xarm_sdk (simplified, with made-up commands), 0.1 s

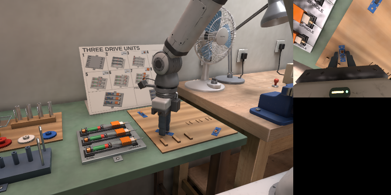R 422 170 858, 0 0 -100, 68 -73 0, 26. Camera -95 420 1172, 89 -32 -33, -34 -94 0
arm.set_servo_cartesian([421.7, 169.9, 858.5, 180.0, -0.3, 42.8])
arm.set_gripper_position(199)

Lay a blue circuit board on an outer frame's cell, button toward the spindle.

arm.set_servo_cartesian([421.9, 170.0, 855.7, 180.0, -0.4, 42.9])
arm.set_gripper_position(0)
